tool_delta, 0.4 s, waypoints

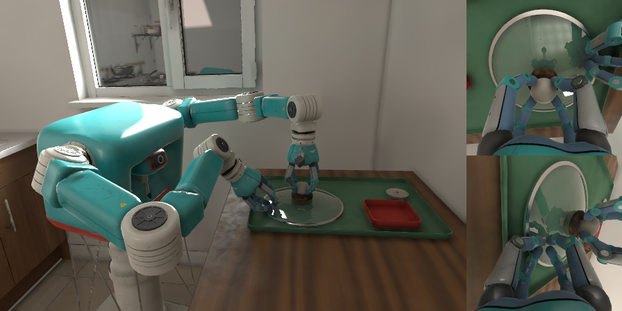R 81 407 769, 67 73 14, 59 -41 -70, 11, tips 0 -12 123, 13 0 123, 0 13 123, -12 0 123. L 170 375 790, 0 100 1, -88 0 -48, 32, tips 0 22 121, 23 0 122, 0 -24 122, -23 0 122. Base. Camera 433, -1 33 94, 100 4 0

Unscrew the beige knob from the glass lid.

R496498506501499500513t500487504i500500500m500500500r490500504 L501500499500499393485t500475485i463500474m500539473r537500474 B500500500
